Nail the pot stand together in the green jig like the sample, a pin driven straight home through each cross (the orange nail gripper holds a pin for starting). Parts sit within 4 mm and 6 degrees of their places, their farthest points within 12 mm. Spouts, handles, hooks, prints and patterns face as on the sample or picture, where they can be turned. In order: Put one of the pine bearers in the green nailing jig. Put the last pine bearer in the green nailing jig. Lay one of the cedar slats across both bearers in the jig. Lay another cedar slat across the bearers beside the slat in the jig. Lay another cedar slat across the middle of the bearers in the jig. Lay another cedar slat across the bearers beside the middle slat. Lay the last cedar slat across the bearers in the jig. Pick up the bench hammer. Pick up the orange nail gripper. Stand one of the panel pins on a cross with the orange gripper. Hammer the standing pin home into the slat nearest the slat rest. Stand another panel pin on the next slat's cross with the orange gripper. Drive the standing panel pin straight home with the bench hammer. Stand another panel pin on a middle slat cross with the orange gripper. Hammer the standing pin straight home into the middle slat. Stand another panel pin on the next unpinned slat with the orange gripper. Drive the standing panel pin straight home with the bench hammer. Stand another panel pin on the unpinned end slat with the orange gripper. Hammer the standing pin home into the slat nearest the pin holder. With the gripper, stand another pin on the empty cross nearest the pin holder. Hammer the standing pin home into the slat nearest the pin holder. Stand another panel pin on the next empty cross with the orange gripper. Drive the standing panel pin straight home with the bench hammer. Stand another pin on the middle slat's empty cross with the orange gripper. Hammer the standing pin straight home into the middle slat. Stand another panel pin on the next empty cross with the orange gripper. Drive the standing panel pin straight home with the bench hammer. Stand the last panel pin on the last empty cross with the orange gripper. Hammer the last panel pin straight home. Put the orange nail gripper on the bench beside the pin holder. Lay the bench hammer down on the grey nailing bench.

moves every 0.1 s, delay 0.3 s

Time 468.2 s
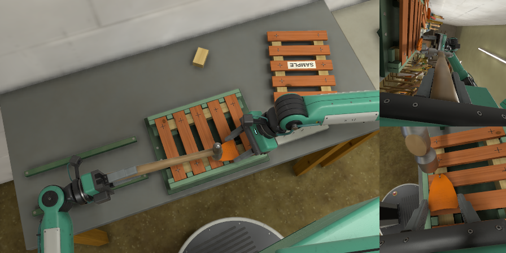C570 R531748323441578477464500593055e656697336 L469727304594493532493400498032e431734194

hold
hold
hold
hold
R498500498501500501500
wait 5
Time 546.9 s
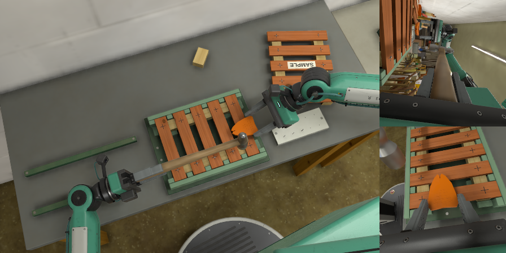C570 R546746341436573476466501594055e669686331 L485729305594486532487401495032e441741194

L501497499501500497500e505503502
Le504503502
Le504503502
Le504502502
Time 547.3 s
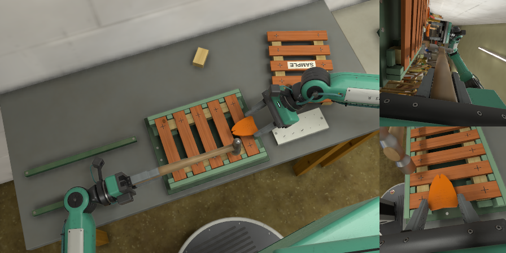C570 R546746341436573476466501594055e669686330 L482733304594491532492400496032e439740193

Le504502502
R502499499 L501496499e504503502
R512499500 L507493502e506504505
R524499501 L515489505e508506508
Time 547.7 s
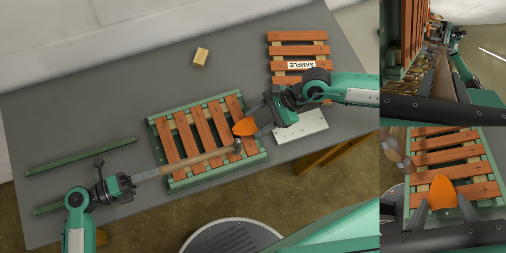C570 R546746341436573476466501594055e669686330 L482733304594492532492400497032e439740193

R538499502500500501500 L522484508501500496500e510507511
R548498504 L525482510e510508514
R554498505 L522483509e510507514
R553499504 L515488505502501496500e508505510
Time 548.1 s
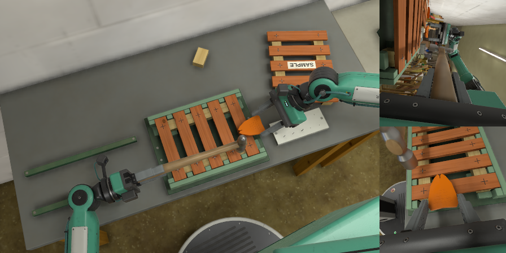C570 R552746341436573476466501594055e672682328 L486731306594492533492400497032e440740194

R552499504499500501500 L508493502e507504506
R553498504 L502496500e505503503
R554498504 Le504502501
R552501504 Le504502501
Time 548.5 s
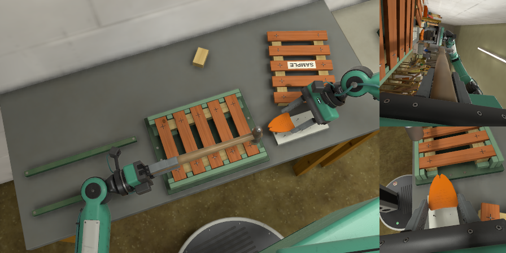C570 R575746344435573477466500594055e683667319 L495725309594490532491401496032e442742199

R541510503 Le505503501
R529520503 Le505503501
R517525502 Le504502501
R508522501500500500500 Le504502500
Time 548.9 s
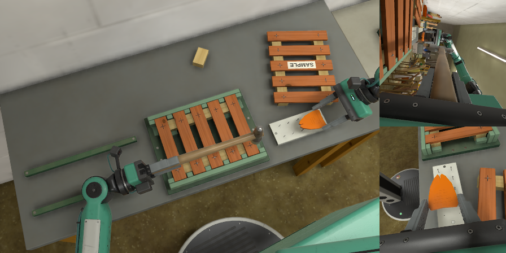C570 R597747346435572476467501594055e689651311 L495725309594490532491401496032e442742199

R502513499 Le505503500
Le505503501
Le505502501
Le504502501
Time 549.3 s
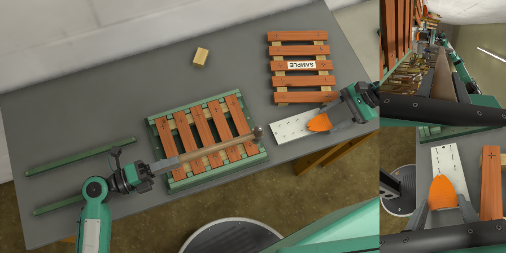C570 R604757348434571476467501594055e689653312 L495725310594490532491401496032e442742199

Le504503501
Le504503501
Le505502501
R499498499 L499498498e505502501
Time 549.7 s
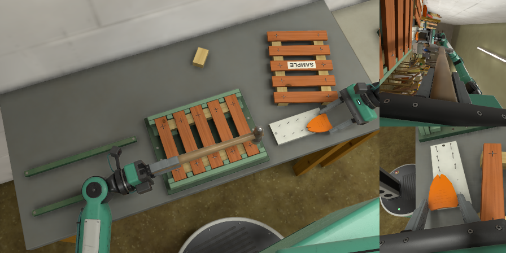C570 R604757347434572476467501594055e688654312 L495725310594490532491401496032e442742199

L499498498e504502501
R499499499 Le504503501
Le504503501
Le505502501
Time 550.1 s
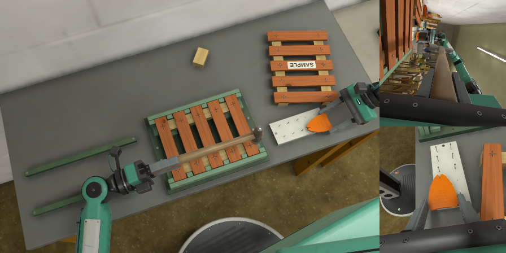C570 R604757347434572476467501594055e688654312 L495725310594490532491401496032e442742199

Le505502501
Le505502501
R496499497501500499500 Le504503501
R489498495502500495500 Le504503501
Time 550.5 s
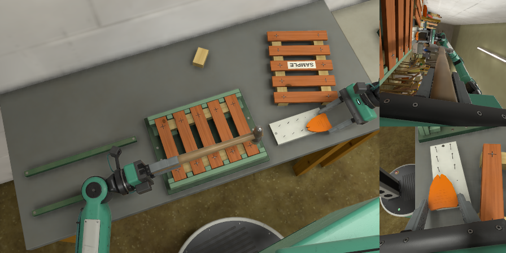C570 R604757348434572476467501594055e688654312 L495725310594490532491401496032e442742199

R485498494503500495500 Le505503501
R485498494502500497500 Le505502501
R490499495 Le505502501
Le504502501
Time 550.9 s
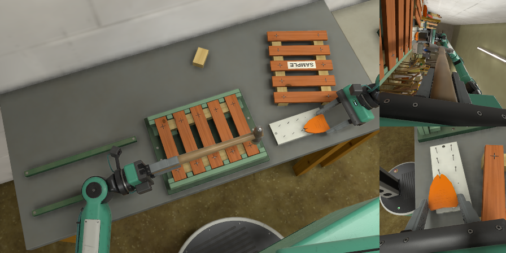C570 R601757346438575477467501594055e688654312 L495725310594490532491400496032e442742199

R500501498499500502500 Le504503501
R501502497498500505500 Le504503501
R502502498498500506500 Le505502501
R504500499 Le505502501
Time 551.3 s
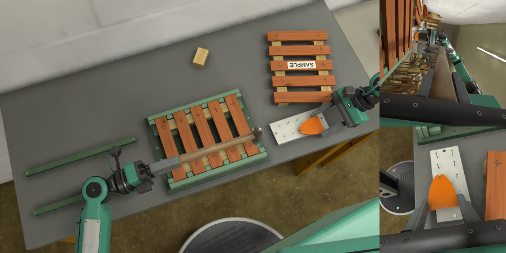C570 R598757345438576478467500594055e688656313 L495725310594490532491401496032e442742199

R505499500500499502500 Le505503501
R502499502 Le504503501
R498499501500500499500 Le504502501
R495498500 Le505502501
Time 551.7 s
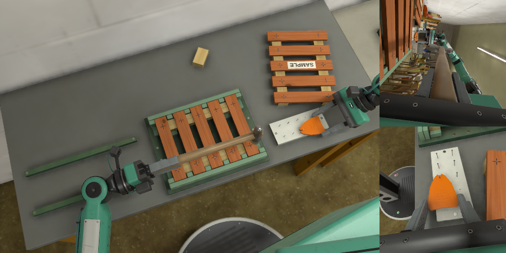C570 R599758345434571477467500594055e688656313 L495725310594490532491401496032e442742199

R495498498501500499500 Le505502501
R497498496 Le505503501
R499499495 Le504503501
R501499496499500502500 Le504503501
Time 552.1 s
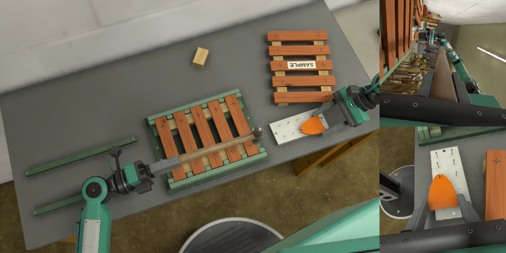C570 R599758346435572476466501594055e688657313 L495725309594490532491400496032e442742199

R503499498 Le504502501
R503499500 Le505502501
R503499500 Le505502501
Le505503501
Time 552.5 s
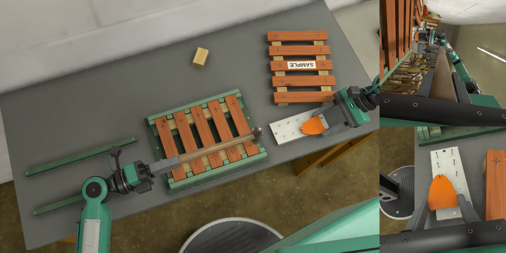C570 R599758346433571477467500594055e688656313 L495725310594490532491401496032e442742199

Le504503501
Le504502501
Le505502501
Le505502501
R503499500 Le505503501
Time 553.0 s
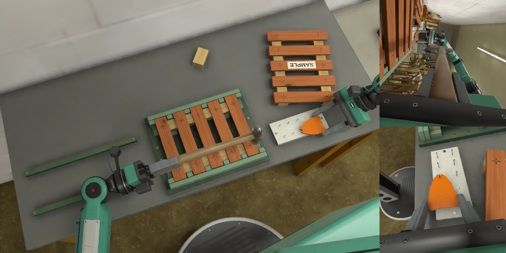C570 R599758346433570476466500594055e688657313 L495725309594490532491401496032e442742199

R502499500 Le504503501
R501499499 Le504503501
R500495499 Le504502501
R500489499 Le505502501
